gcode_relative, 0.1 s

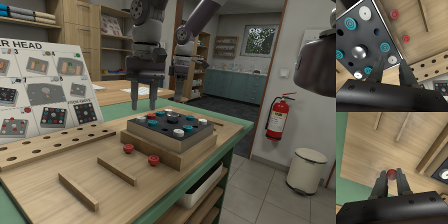R 524 -88 110, 2 0 -100, -58 81 -1, 24. L 463 171 129, 0 -1 -100, 62 79 -1, 37. Base. Camera 121 534 262, 56 -78 -28, -80 -60 9

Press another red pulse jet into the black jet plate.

T1 G91 G1 X-15.3 Y21.4 Z4.9 A0.0 B0.0 C0.0 S12.8
T2 G91 G1 X-2.1 Y10.6 Z-2.4 A0.1 B-0.1 C-9.4 S37.1
